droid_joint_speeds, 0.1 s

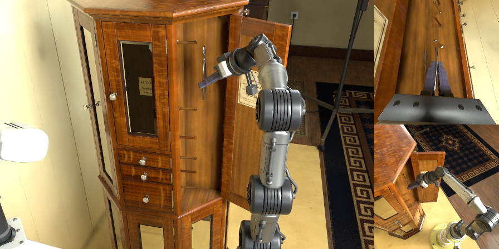R joints 35 -13 11 95 44 59 -58, 401 -103 1245, 74 22 -64, -21 97 10, 6. Camera -443 463 1725, 73 -44 -52, -52 -85 -1

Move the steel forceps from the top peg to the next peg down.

[0.03, -0.16, 0.38, 0.49, 0.39, -0.46, -0.68, 1.00]
